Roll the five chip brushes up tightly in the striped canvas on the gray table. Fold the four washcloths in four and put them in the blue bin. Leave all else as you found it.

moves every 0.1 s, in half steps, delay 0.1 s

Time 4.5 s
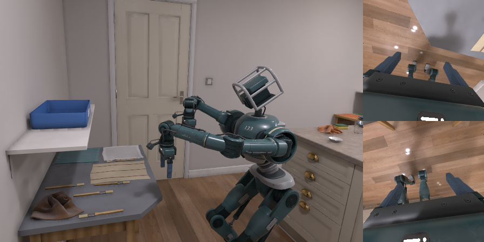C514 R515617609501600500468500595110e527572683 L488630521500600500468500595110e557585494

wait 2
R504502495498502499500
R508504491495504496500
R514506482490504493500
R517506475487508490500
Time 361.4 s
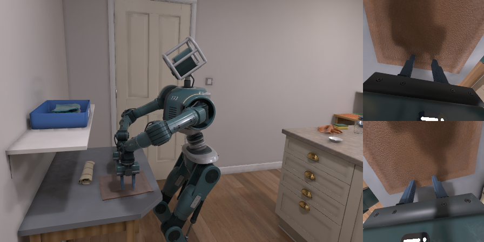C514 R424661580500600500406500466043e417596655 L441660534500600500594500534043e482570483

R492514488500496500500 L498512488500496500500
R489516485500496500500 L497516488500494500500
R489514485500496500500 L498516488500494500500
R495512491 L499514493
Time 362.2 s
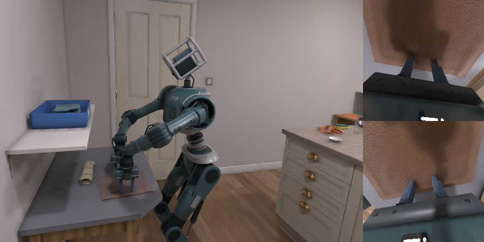C514 R422666577500600500407500463043e418597651 L440665531500600500593500537043e483573483

hold
hold
R500506500500500500494 L502506501500500500494
hold
hold
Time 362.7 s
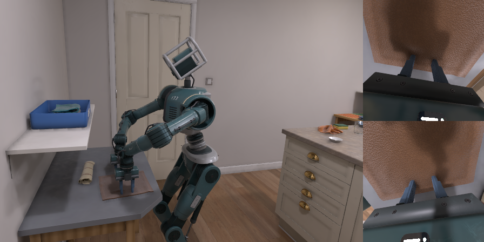C514 R422666577500600500407500463038e418597651 L440665531500600500593500537041e483573483

hold
R500504500500500500494 L500506500500500500494
hold
hold
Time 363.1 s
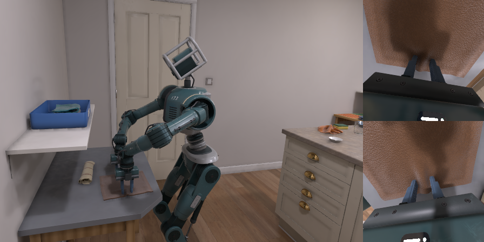C514 R422666577500600500407500463031e418597651 L440665531499600500593500537031e483573483

hold
R500506500500500500495 L500506500500500500495
hold
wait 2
R499504502500500500494 L501506498499500497494
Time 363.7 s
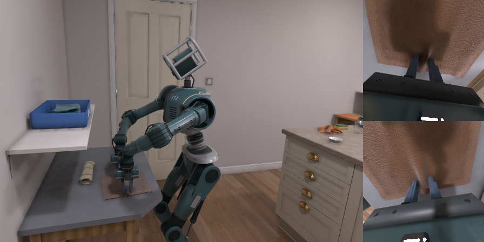C514 R422666577500600500407500463026e418597651 L440665531499600500593501538026e483573483

Le495496502
hold
L502504501500500500500
hold
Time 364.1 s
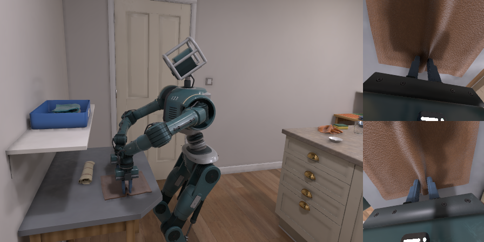C514 R422666577500600500407500463021e418598651 L440665531500600500593500537021e482572483

R500506500500500500496 L501506498500500500496
hold
hold
hold
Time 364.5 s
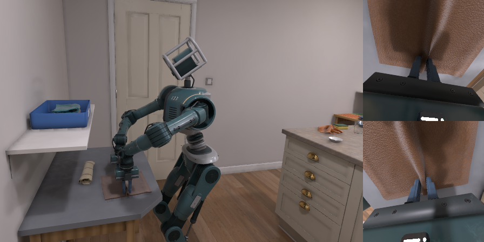C514 R422666577500600500407500463017e418598651 L440665531500600500593500537017e482572483

R499504502500500500494 L502506501500500500494
hold
hold
hold
R500504500500500500496 L503504499501500498496
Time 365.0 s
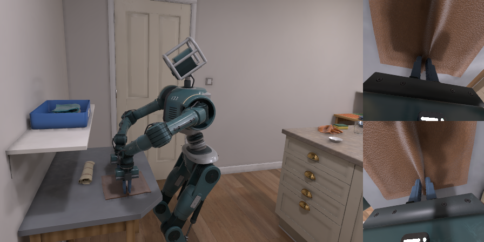C514 R422666577500600499407500463013e418598651 L440665531499600500593501537013e482572483

hold
hold
hold
R499504502500500500497 L500504500500500500497
R499504502500500500504 L500504500500500500504
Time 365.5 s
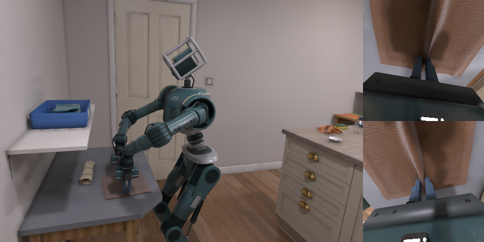C514 R422666577500600499407500463011e418598651 L440665531500600500593500537011e483572483

hold
L503504499498500499504
hold
R500502500 L500504500500500500504
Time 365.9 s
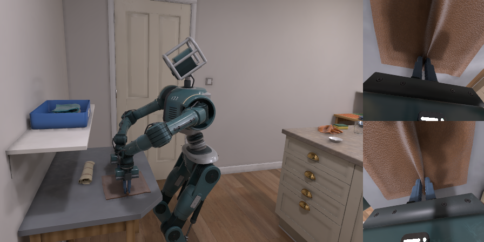C514 R422666577500600499407500462010e418598652 L440665531500600500593501537008e482572483

R500494500 L500496500
R499482502 L501482498501500498504
R499470502 L501470498500500500504
R500464500 L500464500500500500500
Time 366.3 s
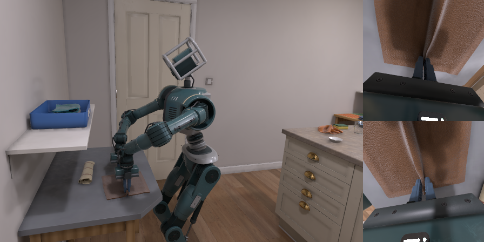C514 R422664577500600499407500462010e418597652 L440662531500600500593500537005e483571483

R500472500 L500472500500500500504
R500488500503500499504
L500498500
R500500500500500500500
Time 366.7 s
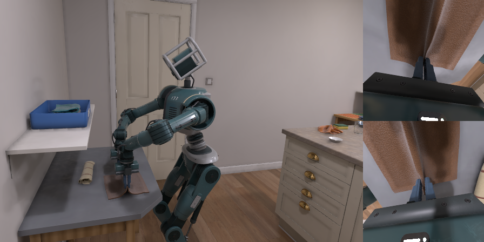C514 R422659577500600500407500463010e416595652 L440658531500600500593500537005e484569482

hold
hold
hold
R497482501498500504500 L497480501498500504500
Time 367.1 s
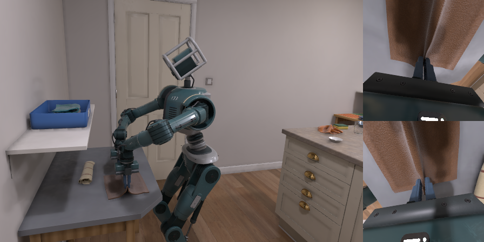C514 R422659577500600500407500463010e416595652 L440658531500600500593500537005e484569482

R495462502498500506500e490476509 L495462502498500506500
R494452504497500507500 L492452503497500507500
R494454504498500506500 L492454503497500507500
R492454503497500507500 L493454501495500507500e502472496
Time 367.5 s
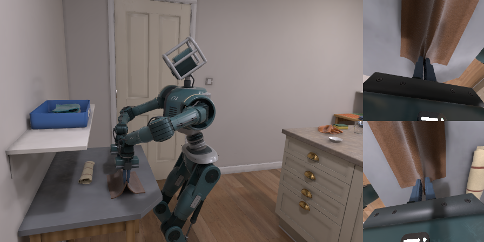C514 R421651578496600498407495463010e415591653 L439650532495600499593505537005e485565481

R491454505497502507500 L490454504497500507500e502472501
R482458512497502512500 L480458511495502511500e495474502
R473462517495502517500 L471462516493502517500
R468462519494502519500 L465462520492502518500
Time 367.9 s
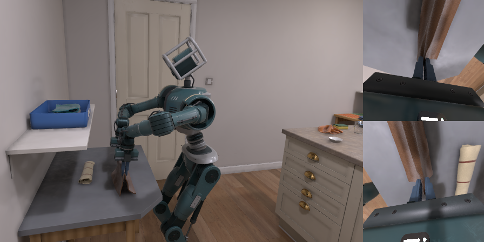C514 R418642579488599495408487464010e413586656 L435640533488599495592513536005e485560481

R467464521492500518500 L465464520494502519500
R465462520492500518500 L464462517493500521500
R467466521492502518500 L462466517491500520500
R464480519494504519500 L459480520492502518500
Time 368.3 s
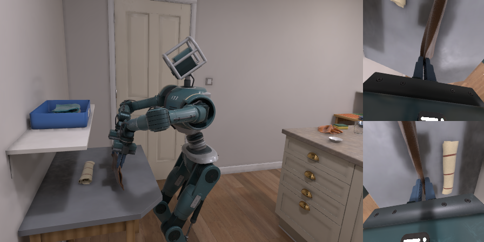C514 R411634584475596490410473466010e412582663 L428632537474596490590528534005e482556483

R457496519494502519500 L455496518495502517500
R455504518495502517500 L454504517495502517500
R460506518493502517504 L455506518494502519500
R477514512495502513500 L473514512495502513500
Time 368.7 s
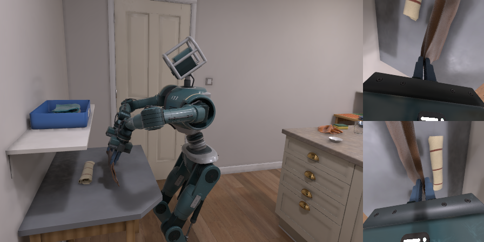C514 R402633588462591486414459469009e413580669 L418631541462591486586541531005e476557487

R492522508497500507504 L493522506497502507500
R501526503498500504500 L501526503498500506500
R503526503498500504500 L505526504498500506500
R513520505 L511520505e497506503
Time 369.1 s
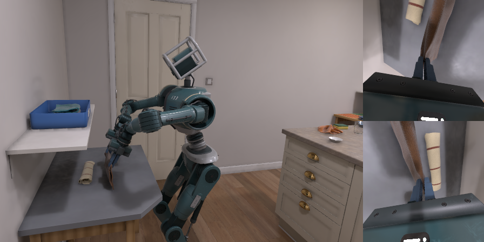C514 R400637589457589484416454470008e414583673 L416636543456589484583546530005e473560490

R522516509 L521516507
R527512509 L527512509
R527514509 L528514510
R532522511e504508502 L532522511
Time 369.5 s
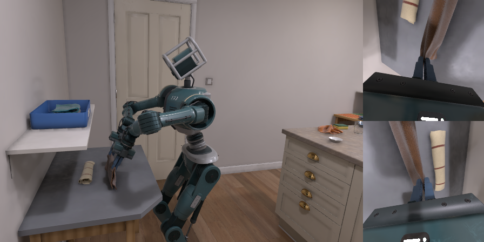C514 R404640591456588483417453470008e415585674 L421639544456588484583547529005e472562490

R539532515501500503500 L538528514499500502500
R541534515 L543532516
R541534515499502502504 L542534514501500503500
R541536515 L542536514499500502500
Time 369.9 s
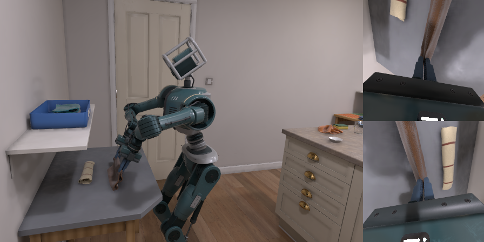C514 R413647594455588484418452470006e417589675 L429645547455588484583548529005e472566490

R541538515499500502500 L541538515498500504500
R541538515 L541538515
R539536515499500502500 L539536515499500502500e495532511
R534530512 L534530512e495526511
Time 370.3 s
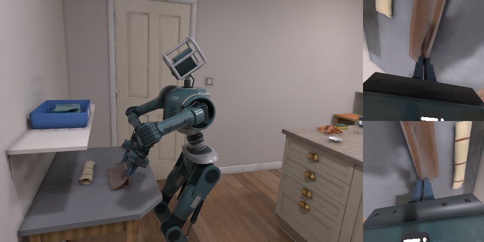C514 R422655597454587483418451471005e419595676 L438653550453587483582550529005e472574492

R527526509 L528524510e496520509
R523522508 L525522508
R523522508 L523520508
R523520508 L523520508
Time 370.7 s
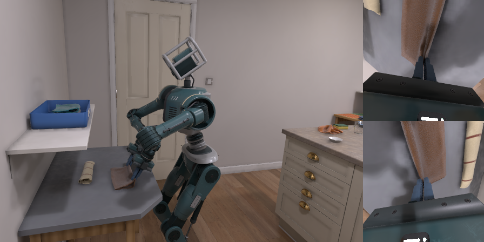C514 R427660599453587483418450471005e422599676 L444659552453587483582550529005e471579494

R522520509 L523520508
R513512505 L513512505
R506504502
hold
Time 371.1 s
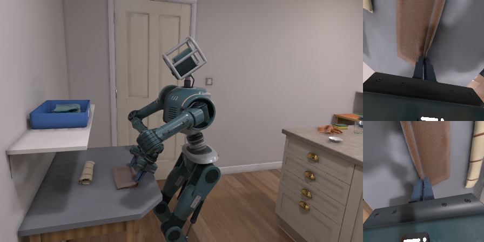C514 R431663600453587483418450471005e424602676 L448662554453587483582550529005e472583495

hold
R502498501501500498510 L502500501501500498510
R504498502502500496513 L504498502502500496513
R504498502502500496500 L504498500502500496500
R504498502502500496508 L504498500502500496506
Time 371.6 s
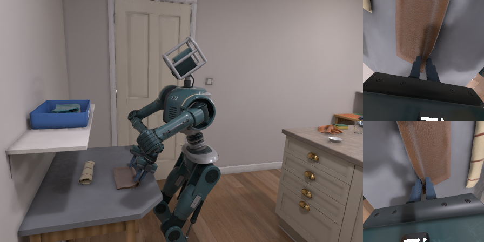C514 R432663601454587483418451471017e424601676 L448662554454588484582548529018e472583495

R506496502502500494500 L506496502502500494500
R507494503503500493506 L507494505503500493506
R507496503504500491500 L509496504504500491500
R510496502504500491500 L510496502504500491500
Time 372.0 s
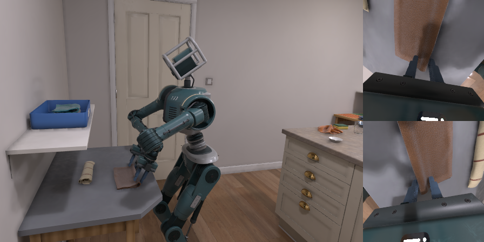C514 R433662601458589485416455470031e423601676 L449661554458589485584545530030e472582494

R512492503504500486500e492488499 L512492503504500486500
R514488504504500484500 L514488504504500484500
R513486505507500483500 L515486506505500483500
R513486505507498483503 L515486506507498483504
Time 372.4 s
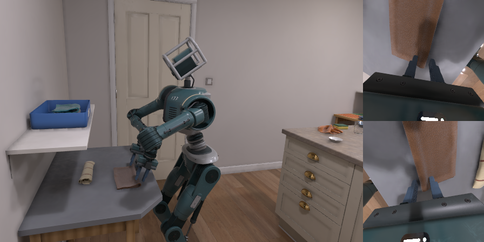C514 R435661602466593488412464469031e422599676 L452659555466593488588536531030e472579493

R498484495504490484500 L508484508508490486500
R480484485504480486505 L501484507509482489500
R469482480503476488500 L498484506508478491500e499488497
R469482480503476488500 L497484507508478491504
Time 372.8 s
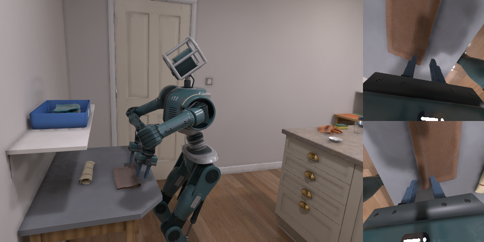C514 R435657601478597490411476461036e420595676 L453656557477597492589524539034e473577492

R469482480503476488500 L497484507508478491500
R471484481503476488504 L497484507509478493500
R472482479503476488500 L495484507509476493500
R472482479502476490500 L496484509508476492503
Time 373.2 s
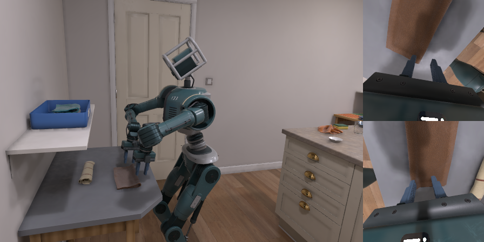C514 R429654597488599489417484447040e417589676 L453653558484599494583517553038e473575491

R475490476501474492500 L493492512507476494500
R482500475501472494503 L489500515507474499500
R485506474502470494500 L487504514508470501500
R485506474502470494500 L489506515506470501503
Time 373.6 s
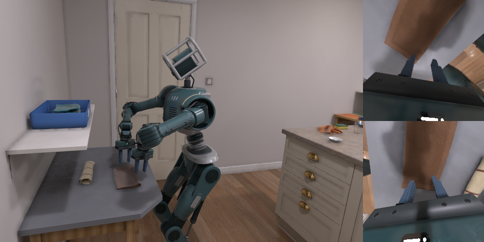C514 R423652592498599489429491430043e415586672 L451650561489599498571509570041e473576492

R485504474502470494500 L488506517506470501500
R485504474502470496500 L487504516506472502500
R485504474502470496500 L487504516506472502500
R485504474502470494504 L488504517506470501503
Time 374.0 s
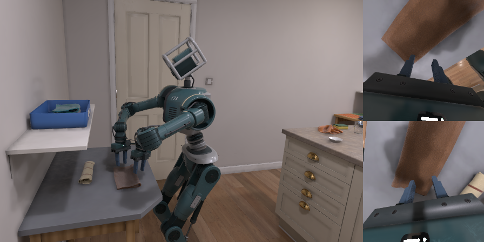C514 R420653586504600491446495416043e414586666 L448651564488599500554507584044e472580493

R484504476502470494500 L487504516506470501500e494510508
R484506476502470494500 L487504514506472501500e496512509
R485506474501470494500 L488506517506472501500e496514509
R487504475500470496500 L488506517506470502500e495516511
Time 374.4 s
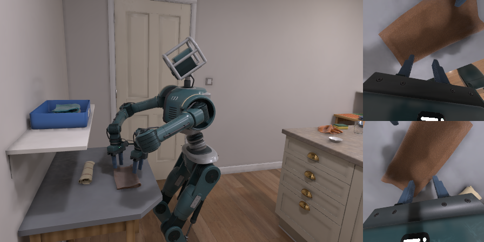C514 R416654581511599495466499406047e413586658 L446652567488599502534503594047e471583496

R493506480501472498500 L487506514505470504500e495514513
R500508485501472498500 L488508512503472503500
R504510486501472498500 L489508511501472503500
R504510486501470498500 L489508511499472502500
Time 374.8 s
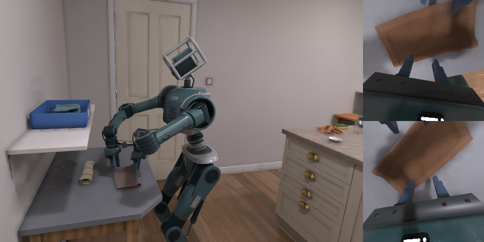C514 R415655577515599498487500401047e413586651 L443654570485599502513500599047e470586498

R504510486501470498500 L488510512499470502500
R506508485499472497500 L488510512500470504500
R505508487499472497500e502496475 L488510512500472504500
R504510486501472498500 L489508511499472502500
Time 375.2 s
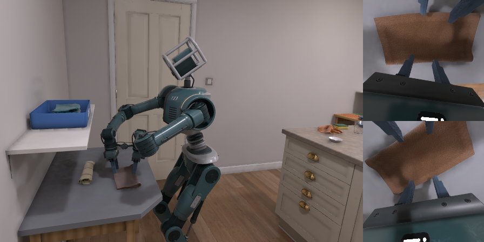C514 R416657574517599502509500400047e414587646 L441656573483599498491500600047e468590503

R502510486501472498500 L489508511499472502500
R505510487499472497500 L492508509501474503500
R503504493499482497500 L492506508501482503500
hold
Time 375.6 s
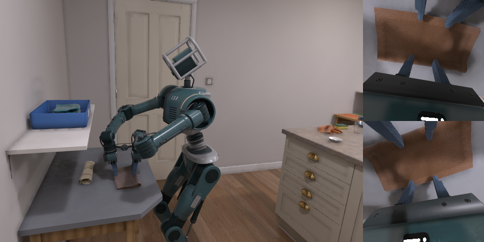C514 R417659571518598505530500405047e415587640 L438658575482598495471500596047e467594507

L500500500
R501500498
hold
hold
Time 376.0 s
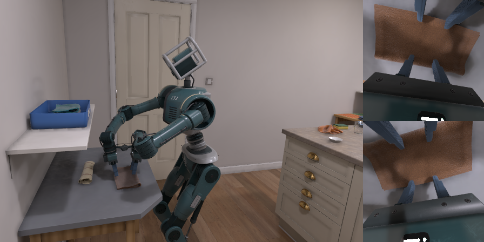C514 R417659570519598506532500405047e415587640 L438658575482598494468500595047e467595507

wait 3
R505508498 L503508499
R510516498 L505516498
R510520498 L506520496
R507518499500498500500 L505518498500498500500
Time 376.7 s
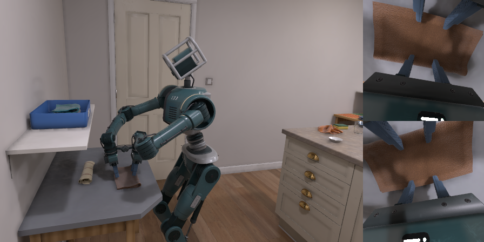C514 R418662570519598506532500405047e415588639 L439660575482598494468500595047e468595507

R504516500 L503514499
R502512501 L502512501
R500510500 L500510500
R500508500 L500508500
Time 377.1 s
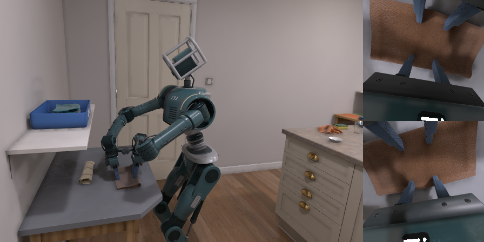C514 R419665570518598506533499406047e416589639 L440663575482598494467500594047e469597507

R500506500 L500506500
hold
hold
R500504500500500500494 L500502500500500500494
hold
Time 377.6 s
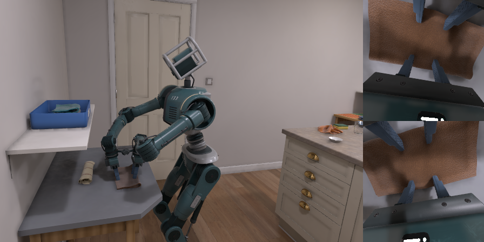C514 R419665570518598506533500406047e416590638 L439664575482598494467500594047e469597508

hold
hold
R502504501500500500494 L500504500500500500494
Le496494500
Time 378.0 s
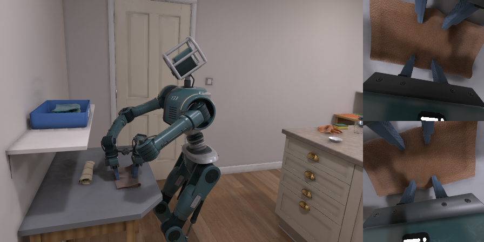C514 R419665570518598506533500406037e416590638 L439664575482598494467500594037e469598508

hold
hold
hold
R500504500500500500494 L500502500500500500494
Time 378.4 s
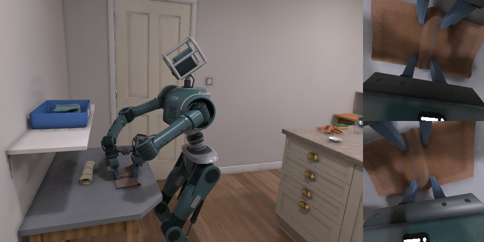C514 R419665570518598506533500406035e416590638 L439664575482598494467500594035e468597508

L500504500
hold
hold
R499504502500500500494 L501504498501500498494
hold
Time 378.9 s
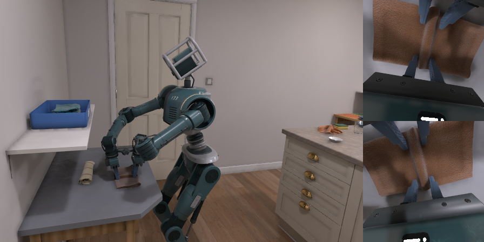C514 R419665570518598506533500406030e416590638 L439664575481598494467500594030e468597508

hold
hold
R500506500501500498495 L500504500500500500494
hold
hold
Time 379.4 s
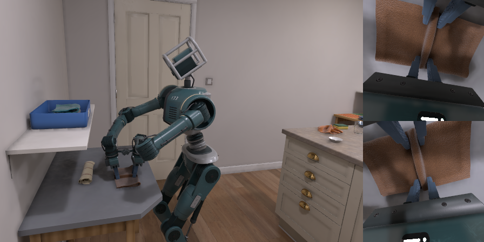C514 R419665570518598506533500406019e416590638 L439664575482598494467500594019e468597507

hold
R502504501500500500494 L500504500500500500494
hold
R499506502
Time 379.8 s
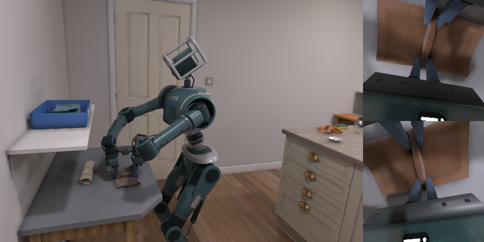C514 R419665569518598506533500406014e416590638 L439664575482598494467500594015e468597508

hold
R501504503500500500495 L500506500500502500495
L500504500
R499504502500500500496 L500504500500500500496
hold
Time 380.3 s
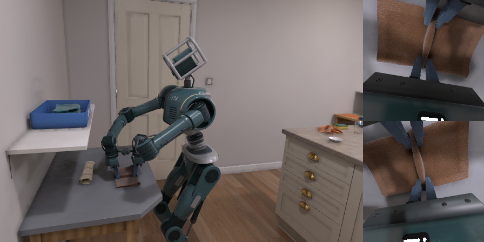C514 R419665570518598506533499406011e416590639 L439664575482598494467500595012e468597507

R499504502502502501497 L500504500500500500496
R499506502502502501496
R499504502
hold
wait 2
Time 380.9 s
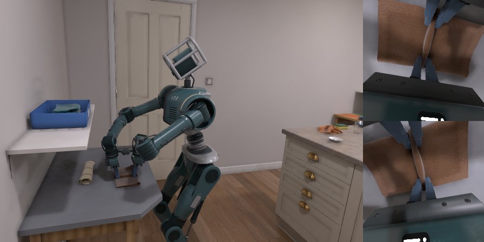C514 R419665569518598506533500405011e416590638 L439664575481598494467500594011e468597508

hold
R499500502 L500500500
R499488502 L500488500
R499476502 L500474500
R499468502 L500466500
R500466500 L500466500501500498497
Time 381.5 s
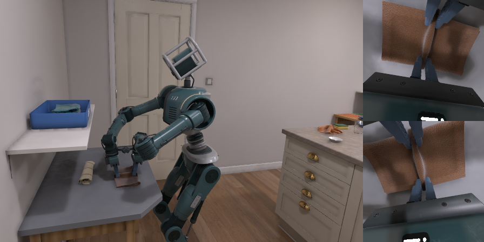C514 R419662570518598506533500405011e416589639 L439660575481598494467500595011e468596507

R500478500 L500478500501500498497
L500494500498500499497
L502500501498500499497
L500500500500500500497
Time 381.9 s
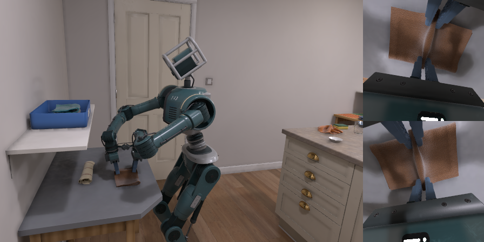C514 R419658570518598506532500405011e415587640 L439657575482598493467500595010e467594507

hold
L500500500500500500497
hold
hold
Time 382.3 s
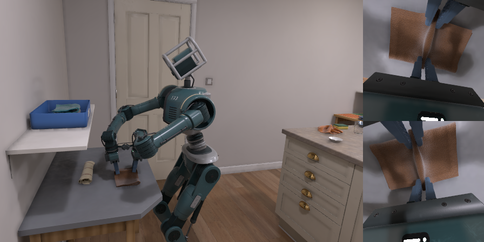C514 R419658570518598506532500405011e415587640 L439656575482598494467500595010e467594507

hold
R503476503500506500500 L503478499500506500500
R505452509500512500500e488474519 L508454497500514500500
R504440510500516500500e486468522 L508442497500516500500
R504444510499516497500e489474521 L508442497500516500500
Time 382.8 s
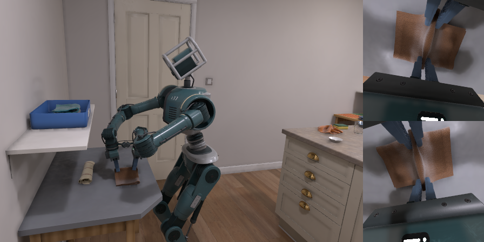C514 R419653570518598505528500404011e414584642 L440652575482598494472500596010e467591505

R505444509499516497500e490472519 L506442496500516500500
R505444509501518498500e491474520 L508444497500518500497
R506450511500524500500 L506452496498524499500
R507458514498528499500 L503460493496528500500
